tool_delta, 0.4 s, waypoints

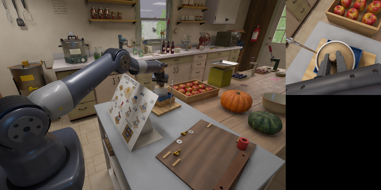R 137 378 963, 22 77 61, 94 0 -33, 17. Base. Camera 541, -1 43 90, 100 1 0

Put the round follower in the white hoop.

R499500500500500500515 B500500500
